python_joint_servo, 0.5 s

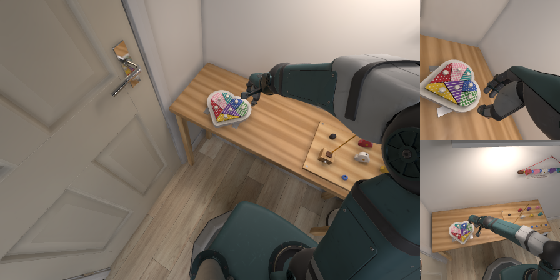R joints -41 17 115 11 0, 456 361 137, 0 0 -100, 76 65 0, 28, tips 15 25 125, 24 68 125, 6 68 125. Torso joints 487. Camera -9 211 689, 37 28 -89, 59 -80 0
arm.servo_j([-0.711, 0.291, 2.015, 0.188, 0.003])
arm.gripper.move(0.028)
arm.move_thumb(0.015, 0.025, 0.125)
arm.move_index(0.024, 0.068, 0.125)
arm.move_middle(0.006, 0.068, 0.125)
torso.move(0.487)

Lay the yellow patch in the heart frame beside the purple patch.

finish()
